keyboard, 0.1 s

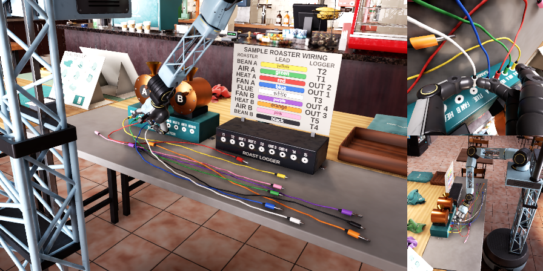R -205 532 1477, -21 76 61, -70 -55 45, 4, tips 0 -16 159, 30 95 176, 0 12 161, -30 95 176. Base. Camera 586, 1 36 93, 100 -3 0

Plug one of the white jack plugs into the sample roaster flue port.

> d2 f1 w3 x4
